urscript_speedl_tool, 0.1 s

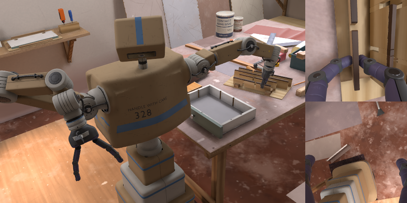R -230 675 731, 31 90 -30, -94 25 -22, 126, tips 0 -74 146, 0 74 147. L 607 924 1641, 1 94 33, 59 -27 76, 3, tips 0 8 146, 0 -12 146. Base. Camera 981, -4 52 86, 100 8 0

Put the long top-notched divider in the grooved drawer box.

speedl(in_tool([0.000, 0.000, 0.000, 0.00, 0.00, 0.00]), a=5) # right
rq_move(0) # right
set_thumb([0.000, 0.000, 0.000]) # right
set_index([0.000, 0.000, 0.000]) # right
speedl(in_tool([0.000, 0.000, 0.000, 0.00, 0.00, 0.00]), a=5) # left
rq_move(255) # left
set_thumb([0.000, -0.029, -0.037]) # left
set_index([0.000, 0.039, -0.057]) # left
set_base([0.000, 0.000, 0.00])
